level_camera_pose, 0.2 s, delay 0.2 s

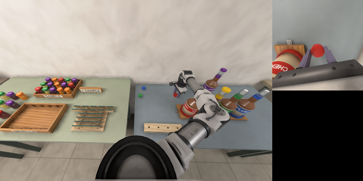R 363 636 524, 0 100 0, -20 0 98, 43. Base. Head 0 48. Camera 1458, 0 74 67, 100 0 0
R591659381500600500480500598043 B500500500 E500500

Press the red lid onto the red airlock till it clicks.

R594634375500600500480500598032
